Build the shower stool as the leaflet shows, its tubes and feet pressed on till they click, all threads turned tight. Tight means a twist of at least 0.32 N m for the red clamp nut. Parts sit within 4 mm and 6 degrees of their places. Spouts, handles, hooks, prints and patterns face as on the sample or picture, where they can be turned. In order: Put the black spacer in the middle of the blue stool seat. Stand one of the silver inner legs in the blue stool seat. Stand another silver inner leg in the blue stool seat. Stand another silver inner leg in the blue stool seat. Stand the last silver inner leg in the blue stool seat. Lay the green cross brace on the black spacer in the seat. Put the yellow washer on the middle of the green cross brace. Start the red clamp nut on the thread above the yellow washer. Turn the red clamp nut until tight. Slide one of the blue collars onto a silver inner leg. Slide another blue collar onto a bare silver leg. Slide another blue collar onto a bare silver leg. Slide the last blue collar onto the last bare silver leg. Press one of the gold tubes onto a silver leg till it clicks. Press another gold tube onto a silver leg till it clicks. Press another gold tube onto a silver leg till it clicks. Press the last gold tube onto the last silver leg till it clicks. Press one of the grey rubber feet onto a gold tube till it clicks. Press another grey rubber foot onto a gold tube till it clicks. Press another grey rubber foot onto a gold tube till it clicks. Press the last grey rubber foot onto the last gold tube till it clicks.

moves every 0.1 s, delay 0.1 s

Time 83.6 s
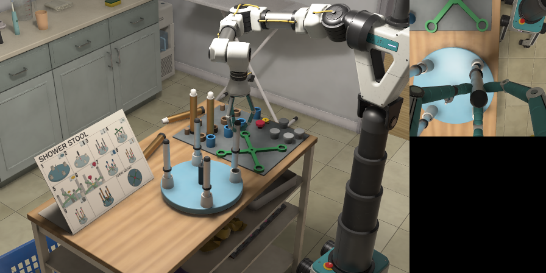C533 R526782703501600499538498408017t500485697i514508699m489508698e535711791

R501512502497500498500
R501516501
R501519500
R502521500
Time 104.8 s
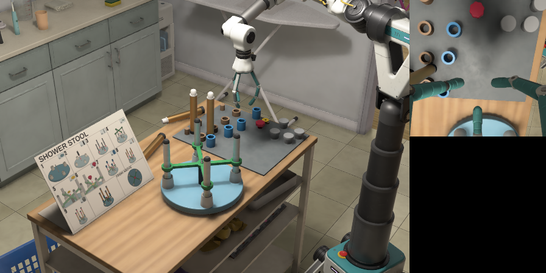C533 R538798779501600497542496410050t500469699i527516699m473515699e591689842

R533534548501512500500
R534535548501512500500e518480507
R534535547502512500500e517485507
R533535547502512501500e512488504
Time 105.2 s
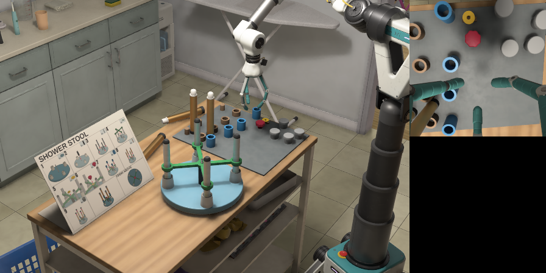C533 R550812797501600498527498404050t500469699i527516699m473515699e598681845

R533535547501512501500e510491503
R533534548501512500500
R533534547501512500500
R529534542502510500500
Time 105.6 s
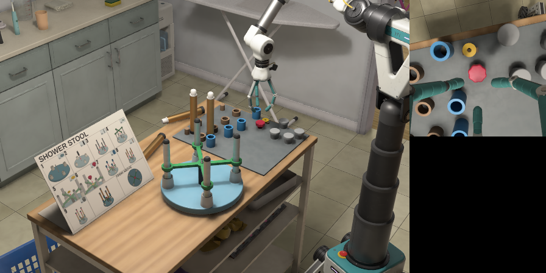C533 R559823812500600499515499401050t500469699i527516699m473515699e601678845

R524534533501508500500
R516531520501505500500
R509526511
R504516503
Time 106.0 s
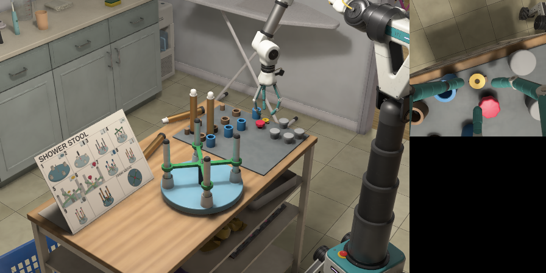C533 R565834821501600500508500400050t500469699i527516699m473515699e598681845

R502507500
hold
hold
hold
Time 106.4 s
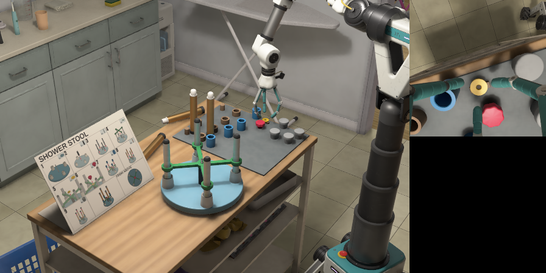C533 R565836822500600500508500400050t500469699i527516699m473515699e597683845

R501506497500500501500
R501513496
R502517496
R501516497
R501510497
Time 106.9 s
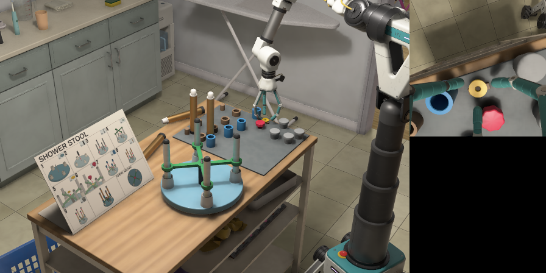C533 R565841821500600500507500400050t500469699i527516699m473515699e595687844

hold
R502501498
hold
hold
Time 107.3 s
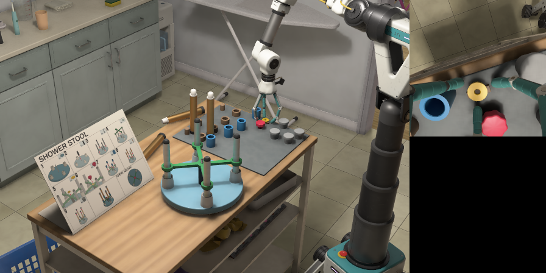C533 R565843821500600500508500400050t500469699i527516699m473515699e594688844

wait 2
R501498498
R501499497
hold
R501499497
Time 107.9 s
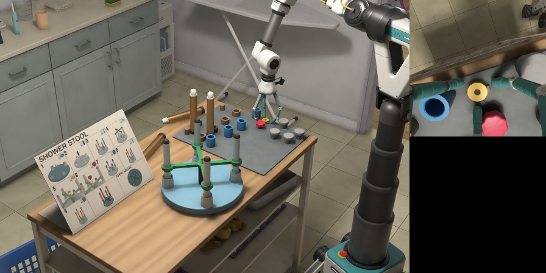C533 R565843821500600500508500400050t500469699i527516699m473515699e594688844

hold
hold
Rt500505500i495497500m504498500
Rt500511500i491494500m509495500
Rt500501500i499499500m501499500
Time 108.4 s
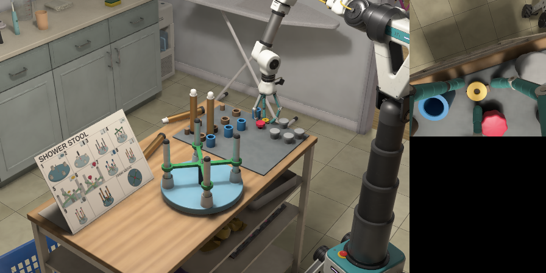C533 R565843821500600500508500400039t500475699i522513700m477513699e594688844

Rt500510497i487492496m513492496
Rt500523491i469482486m530483487
Rt500531489i461477482m537479483
Rt500525491i464479483m529483486
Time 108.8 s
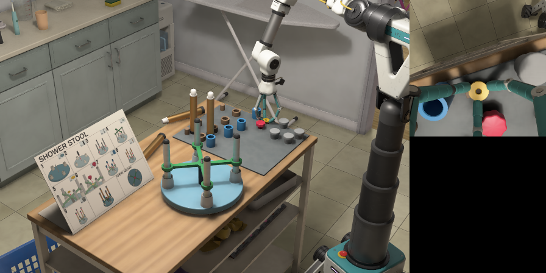C533 R566843821500600500508500400024t500482697i518511698m487508696e594688844

Ri464478483m529483486
Rt500526490i463477482m530482485
Rt500527489i464475481m530481484
Rt500528489i463474480m531481484
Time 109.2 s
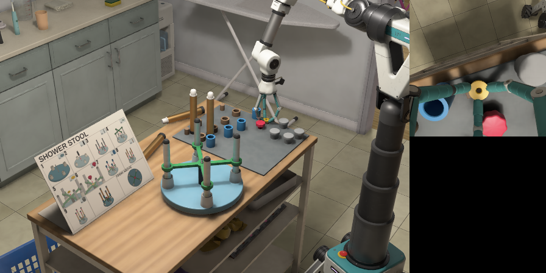C533 R565843821500600500508500400022t500482697i516512698m488507696e594688844

Rt500529488i462473479m532480483
Rt500530488i461472478m533480482
Rt500531487i460471477m534479481
R501498498t500532486i459470476m536478480
R501490498t500533486i458469475
R500479497t500534485i457468474m538477478
R496466489t500535485i456467473m539477478
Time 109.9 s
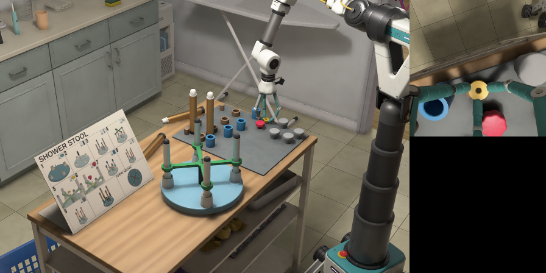C533 R565841821500600500508500400022t500482697i516512698m488507696e595686844

R490459477t500536484i455466472m540477477
R481463462
R474472451
R470480445
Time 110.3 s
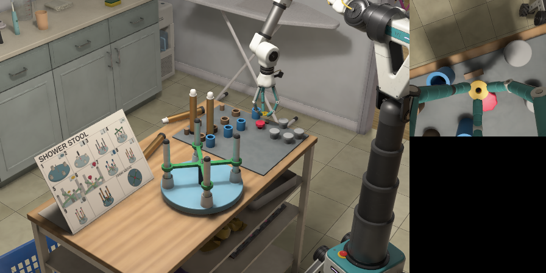C533 R561829813499600500508500400022t500482697i517512698m488507696e597682844

R467483443i456465472
R467484442
R467485441
R467485441
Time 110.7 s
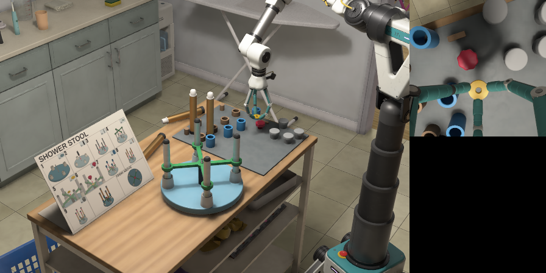C533 R549824793500600500508500400022t500481697i518511698m489507696e591691842

R467485442t500537484i454465471m537476478
R467484442
R468484442
R468484442e471534472
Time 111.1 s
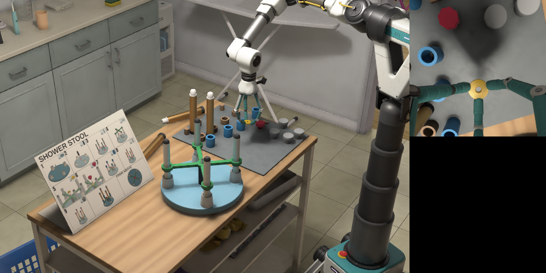C533 R538819773500600500508500400022t500481697i519509698m490507696e582704835

R468484442e469531467
R468484442500500501500i452467470m535475479
R468484442
R468484442
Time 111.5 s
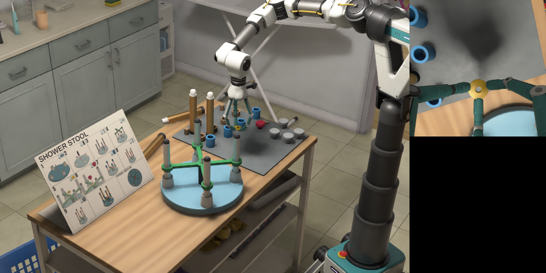C533 R525814751500600500507500400022t500481697i519510698m490507696e571715823

R467484442
R467484442
R468485442
R468484442t501537484m534475479
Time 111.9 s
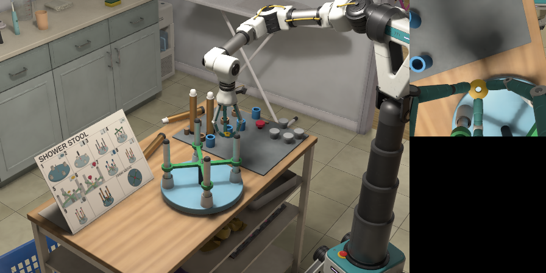C533 R513809731500600500507500400022t500481697i519510698m490507696e561722805

R468484442
R468484442
R469485443
R471489446t501537484m534476480
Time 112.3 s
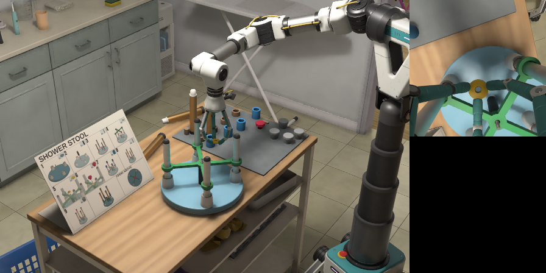C533 R501804711500600500507500400022t500481697i518510698m489506696e553725784

R474495452
R482505467
R490512481
R497511493
